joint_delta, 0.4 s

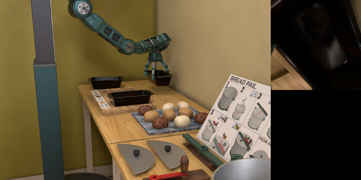R joints -13 45 58 41 -111 86, 558 182 117, 0 0 -100, 50 -86 0, 147, tips 0 -82 152, 76 44 150, -65 38 153. Torso joints 685. Base. Camera -112 -1732 529, 26 93 -24, 96 -27 -1

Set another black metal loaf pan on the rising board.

R500500516504488511485t500501500i488493505m509494502 B500500500
